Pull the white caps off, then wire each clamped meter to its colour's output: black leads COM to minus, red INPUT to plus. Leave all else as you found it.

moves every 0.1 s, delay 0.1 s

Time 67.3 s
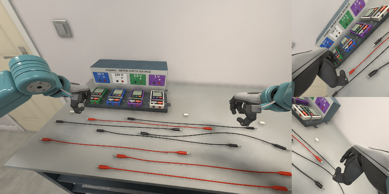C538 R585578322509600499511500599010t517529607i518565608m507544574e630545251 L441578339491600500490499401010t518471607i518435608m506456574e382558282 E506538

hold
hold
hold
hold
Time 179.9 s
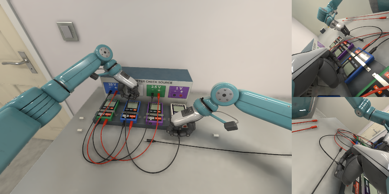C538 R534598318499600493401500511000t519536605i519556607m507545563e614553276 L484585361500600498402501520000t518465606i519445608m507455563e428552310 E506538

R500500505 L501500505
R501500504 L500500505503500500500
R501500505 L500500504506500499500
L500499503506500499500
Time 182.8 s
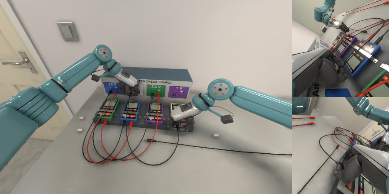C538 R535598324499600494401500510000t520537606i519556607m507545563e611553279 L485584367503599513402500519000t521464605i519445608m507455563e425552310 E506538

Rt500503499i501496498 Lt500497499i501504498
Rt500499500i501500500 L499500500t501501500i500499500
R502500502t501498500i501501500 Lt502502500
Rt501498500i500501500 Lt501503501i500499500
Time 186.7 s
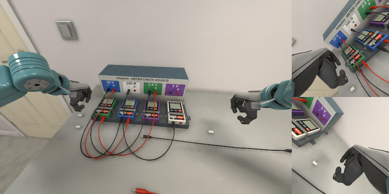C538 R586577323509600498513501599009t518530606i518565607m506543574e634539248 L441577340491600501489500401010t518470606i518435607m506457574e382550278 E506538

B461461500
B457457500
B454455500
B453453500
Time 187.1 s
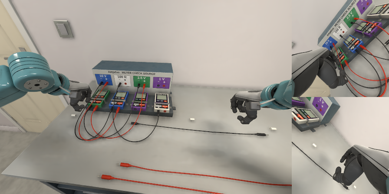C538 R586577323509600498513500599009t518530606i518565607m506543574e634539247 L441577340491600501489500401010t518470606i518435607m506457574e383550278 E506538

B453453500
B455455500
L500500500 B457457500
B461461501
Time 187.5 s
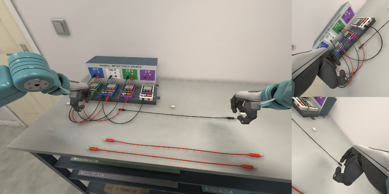C538 R586577323509600499513500599009t518530606i518565607m506543574e634539247 L441577340491600501489500401010t518470606i518435607m506457574e382550278 E506538

B465465501
B471471500
B477477500
B484485500
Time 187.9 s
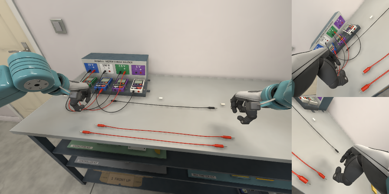C538 R586577324509600499513500599009t518530606i518565607m506543574e632539249 L441577340491600501489500401010t518470606i518435607m506457574e381550280 E506538

B492492500
hold
hold
hold
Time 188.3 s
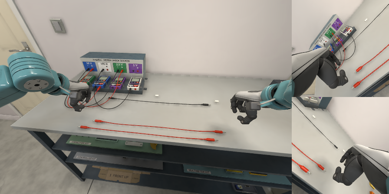C538 R586577323509600499513500599009t518530606i518565607m506543574e632539250 L441577340491600501489500401010t518470606i518435607m506457574e380550281 E506538

hold
hold
hold
R500520502 L502521503500501500500
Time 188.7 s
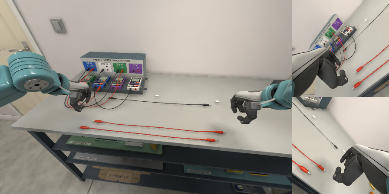C538 R586577323509600498513500599009t518530606i518565607m506543574e632539250 L441577340491600501489500401010t518470606i518435607m506457574e381550281 E506538

R500540503 L503540506
R501546504500499500500 L503546507500501500500
R500539504 L503539506500501500500
R500527502 L502528504500501500500
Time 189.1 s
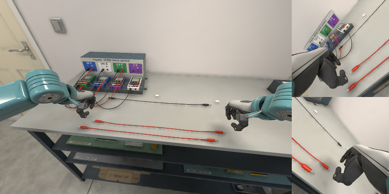C538 R586592325509600498512500599009t518530606i518565607m506543574e632545250 L442592342491600501487500401010t518470606i518435607m506457574e381556279 E506538

R500517501 L502517502
L501508501
R500502500
R500500500
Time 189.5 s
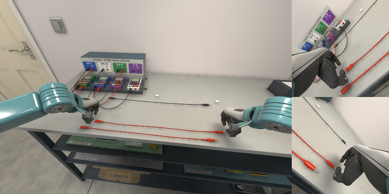C538 R586598325509600499512500599009t518530606i518565607m506543574e632547250 L443598343491600501487500401010t518470606i518435607m506457574e381558280 E506538

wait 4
R500499501 L499499501
hold
hold
hold
R491509501 L508510498500501500500
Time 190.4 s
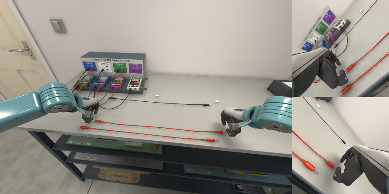C538 R586598325509600499512500599009t518530606i518565607m506543574e632547250 L442598343491600501487500401010t518470606i518435607m506457574e381558279 E506538

R484518501 L516519497
R485520501 L515520498
R491516501t500502500i500498500e497503507 L509515499t500497500i500502500
R496509500t500505500i500496500 L504509499t499495500i500504500
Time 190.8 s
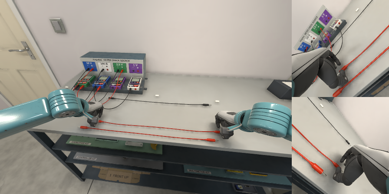C538 R581604326509600499512500599009t518530606i518565607m506543574e629549254 L447604342491600501486500401010t518470606i518435607m506457574e384562281 E506538

R499504500 L501504500
Ri501495500 L500501500t500497500i501505500
R500501500i501495500 L500501500i500505500
L500501500
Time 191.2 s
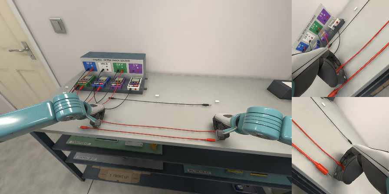C538 R580606326509600499512500599002t518535606i518560608m506543574e629549255 L448606342491600501486500401003t517466606i518439607m506457574e384562282 E506538

R500501500 Lt500499500i500505500
Rt500502498i500496498m500500499 L500502499t500500499i500502499
Rt501508495i501492495m500500497 Lt500494496i501506496m500500497
Rt502513493i503488493 Lt501489493i502510493
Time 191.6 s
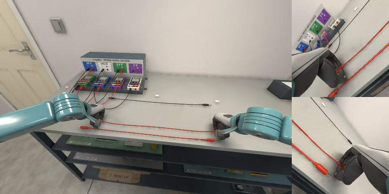C538 R580606326509600499512500599000t518535606i519557607m506543574e629549255 L448606342491600501486500401001t518466606i518443607m506457574e384562282 E506538

R500501500m500500497 L500501500t502487493i503511494m500500497
Rt501512494i500487493m500500497 Lt502487494i503512494m500500497
Rt502513494i495490495m500500497 Lm500500497
Rm500500497 Li498512494m500500497
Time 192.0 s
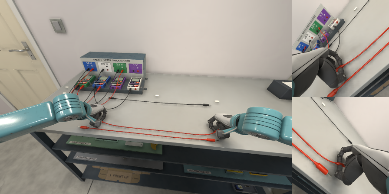C538 R580607326509600499512500599000t516537605i525555606m506543570e629549255 L448606342491600501486500401000t517463604i520443607m506457570e384562282 E506538

Rt504513493i498488493m500500497 Li503513493m500500497
Lm500500497
Rm500500497
R500501500 Lm500500497
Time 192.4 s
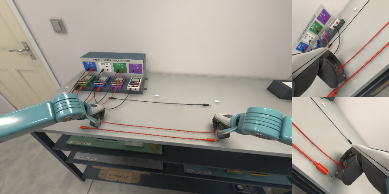C538 R580606326509600499512500599000t518537605i520556608m506543566e629549255 L448606342491600501486500401000t518463605i519444607m506457566e384562282 E506538

R499488500 L501488500
R498470500m500501498 L502470500e500487506
R497458500500499500500 L503458500501501500500i503513492m500499498e500482507
R497458498500497500500 L503457498500503500500
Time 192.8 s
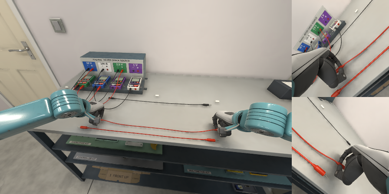C538 R580598326509600499512500599000t518537605i521556608m506544564e630546255 L448598342491600501486500401000t518463605i519444607m506457564e384558283 E506538

R495463496500492500500 L503463495499508500500
R493469493500486500500 L504469492499513500500
R491475490499480501500 L505475487499519500500
R490481487498475501500 L506481484499525499500
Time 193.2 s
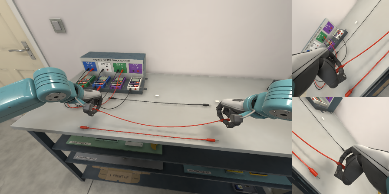C538 R577584324509600500497500600000t518537605i521556608m506544563e631541252 L450584339492600502472499404000t518463605i519444607m506456563e383553283 E506538

R489485485499471502500 L507485482499529498500
R488487483499469502500i501487491m500501499 L506487481498530498500
R488487483499469502500t503512493 L506487481498531499500
R488487484498469502500 L506487482498531499500
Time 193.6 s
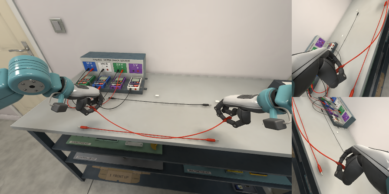C538 R572577317506600502456501590000t518537605i519556608m506545563e633540246 L453577332494600503435499424000t518463605i519444607m506456563e379550278 E506538

R488487484498469501500e501494497 L507487481498531499500
R488488484499468501500 L507488481498531499500
R488487483499468502500 L506487481498531499500
R488488484498469502500 L506487481498531499500
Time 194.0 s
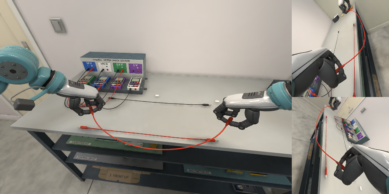C538 R567572311503600502421501561000t519536605i519556607m506545562e633539246 L456572324497600503408498460000t518463605i519444607m506456563e379549279 E506538

R489488485498470501500 L506488482498530499500
R489488485498471501500 L506489483498528499500e508499512
R491490488499476501500 L505491486498522499500
R494494492499484501500 L504494491499515499500
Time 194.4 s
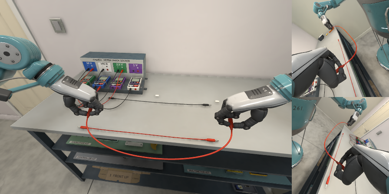C538 R562566304501600501403500523000t519536605i519556607m506545562e631538251 L458566316500600501400500501000t518463605i519444607m506456563e382549283 E506538

R497497496499492501500 L502496495499508500500
L500499498499503500500
L500500500
L500500501500500500500
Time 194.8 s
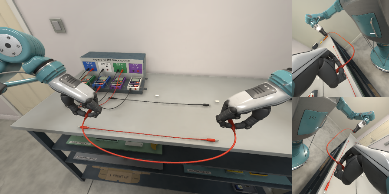C538 R561565302499600500401499512000t519536605i519556607m506545562e631539252 L459565314500600500401500512000t518463605i519444607m506456563e383549284 E506538

hold
hold
hold
hold
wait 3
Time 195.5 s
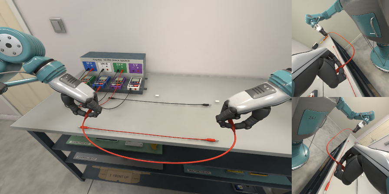C538 R561565302499600500401499512000t520536605i519556607m506545562e631539252 L459565314500600500401500512000t518463605i519444607m506456563e383549284 E506538

Rt501512494
hold
B501501500
Lt502488495i503513491m500499500 B505505500
B513511500
L499501501 B522518500
B530525500
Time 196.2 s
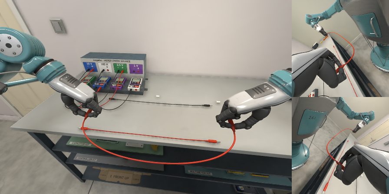C538 R561565302499600500401499512000t520536605i519556607m506545562e630539253 L459565314500600500401500512000t518463606i519444607m506455563e383549285 E506538

B536531500
R499500500 B542535500
B546539500
B549541500
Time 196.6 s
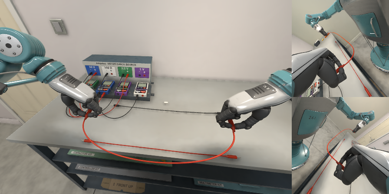C538 R561565302499600500401499512000t520536605i519556607m506545562e629539255 L459565314500600500401500512000t519463606i519444607m506455563e381549288 E506538

B550542500
B550542500
B548541500
B544538500
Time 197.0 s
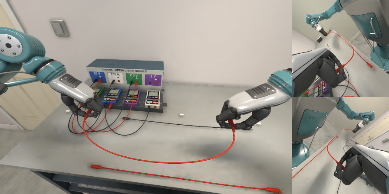C538 R561565302500600500401500512000t520536605i519556607m506545562e629539255 L459565314500600500401500512000t519463606i519444607m506455563e381549287 E506538

Rt500512494 B540534500
B534529500
B527523500
B519516500
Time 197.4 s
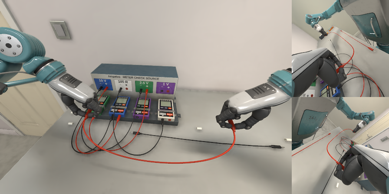C538 R561565302500600500401500512000t519536605i519556607m506545562e630538253 L459565314500600500401500512000t519463606i519444607m506455563e383549285 E506538

B511509500
hold
hold
hold
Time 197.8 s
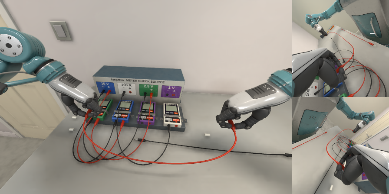C538 R561565302500600500401500512000t519536605i519556607m506545562e631539252 L459565314500600500401500512000t519463606i519444607m506455563e384549284 E506538

hold
hold
hold
hold
